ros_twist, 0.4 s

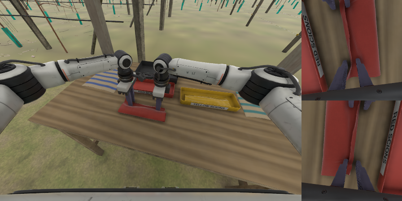R 505 -46 17, -1 0 -100, 97 -24 -1, 25. L 539 115 17, -1 1 -100, -97 24 1, 26. Base. Head 0 49. Camera 148 0 473, 66 0 -75, 0 -100 0

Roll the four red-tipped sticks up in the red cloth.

right_twist: {linear: {x: 0.052, y: -0.013, z: -0.001}, angular: {x: -0.02, y: -0.05, z: 0.00}}
right_gripper: {position: 0.025}
left_twist: {linear: {x: 0.052, y: -0.012, z: -0.002}, angular: {x: -0.01, y: -0.05, z: 0.01}}
left_gripper: {position: 0.023}
cmd_vel: {linear: {x: 0.000, y: 0.000}, angular: {z: 0.000}}
head: {pan: 0.00, tilt: 0.00}
